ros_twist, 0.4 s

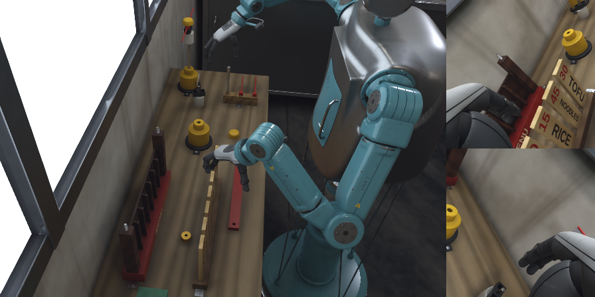R 439 -388 226, 0 0 -100, 94 34 0, 90, tips 15 -6 125, 21 100 125, 4 99 125. L 398 229 228, 0 0 -100, -82 57 0, 96, tips 15 12 123, 21 -106 124, 4 -106 125. Base. Camera 408 1030 1065, 1 -74 -68, -100 -4 4

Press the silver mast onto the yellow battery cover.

right_twist: {linear: {x: 0.000, y: 0.000, z: 0.000}, angular: {x: 0.00, y: 0.00, z: 0.00}}
right_gripper: {position: 0.090}
right_thumb: {thumb_x: 0.000, thumb_y: 0.000, thumb_z: 0.000}
right_index: {index_x: 0.000, index_y: 0.000, index_z: 0.000}
right_middle: {middle_x: 0.000, middle_y: 0.000, middle_z: 0.000}
left_twist: {linear: {x: 0.000, y: 0.000, z: 0.000}, angular: {x: 0.00, y: 0.00, z: 0.00}}
left_gripper: {position: 0.096}
left_thumb: {thumb_x: 0.000, thumb_y: 0.000, thumb_z: 0.000}
left_index: {index_x: 0.000, index_y: 0.000, index_z: 0.000}
left_middle: {middle_x: 0.000, middle_y: 0.000, middle_z: 0.000}
cmd_vel: {linear: {x: -0.005, y: -0.017}, angular: {z: -0.148}}
